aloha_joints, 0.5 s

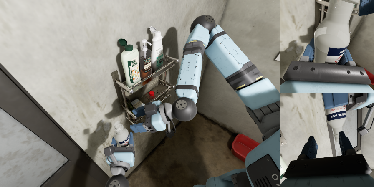R joints -41 130 51 136 40 -69 104, 540 -249 1473, 92 -4 -39, 5 100 2, 58. L joints 79 7 -87 80 -8 16 -92, 601 -231 1379, 1 -100 0, -100 -1 0, 54. Torso joints 546. Camera 486 16 1867, 8 -72 -69, -100 -3 -8
[1.388, 0.127, -1.525, 1.402, -0.141, 0.288, -1.614, 0.57, -0.719, 2.265, 0.886, 2.381, 0.696, -1.200, 1.806, 0.62, 0.546]

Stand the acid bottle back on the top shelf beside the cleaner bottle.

[1.389, 0.128, -1.526, 1.405, -0.141, 0.286, -1.613, 0.47, -0.799, 2.371, 0.909, 2.233, 0.617, -1.116, 1.810, 0.62, 0.545]
